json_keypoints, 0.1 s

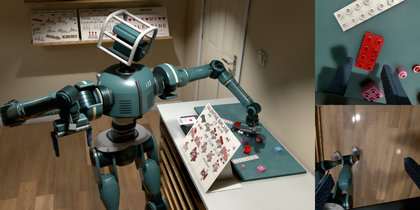R 331 -380 417, 0 0 -100, -2 -100 0, 110. L 282 622 68, 0 0 -100, -78 -63 0, 45. Base. Camera 1366 -686 1136, -75 48 -46, 53 85 1
{"right": {"points": [330.4, -380.5, 536.8, 331.7, -315.3, 416.8, 329.4, -445.3, 416.7]}, "left": {"points": [281.2, 622.0, 188.2, 256.5, 601.8, 68.1, 306.8, 642.2, 68.3]}, "base": [0.0, 0.0, 0.000]}

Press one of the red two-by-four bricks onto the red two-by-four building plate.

{"left": {"points": [288.4, 612.4, 180.2, 262.2, 594.2, 60.1, 315.6, 630.5, 60.3]}, "base": [0.0, -0.1, 0.000]}
